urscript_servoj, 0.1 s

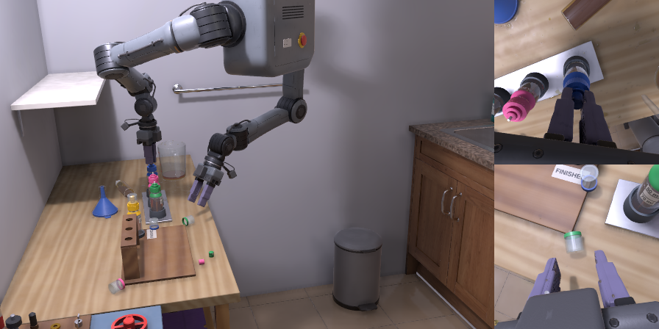R joints 3 10 -76 94 -6 -50 9, 182 183 74, 15 54 -83, 96 -27 0, 46. L joints 74 20 -106 83 -67 -13 -12, 466 97 151, 0 0 -100, 26 -97 0, 14. Torso joints 656. Base. Camera -843 1400 717, 53 -79 -31, -84 -55 -3
servoj([0.0584, 0.1790, -1.3270, 1.6408, -0.1036, -0.8804, 0.1612]) # right
rq_move(130) # right
servoj([1.2912, 0.3456, -1.8435, 1.4452, -1.1730, -0.2205, -0.2160]) # left
rq_move(218) # left
set_torso([0.656])
set_base([0.000, 0.000, 0.0000])

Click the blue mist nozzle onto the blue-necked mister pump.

servoj([0.0583, 0.1792, -1.3280, 1.6403, -0.1024, -0.8799, 0.1608]) # right
servoj([1.2816, 0.3400, -1.8466, 1.4295, -1.1664, -0.2171, -0.2255]) # left
rq_move(255) # left
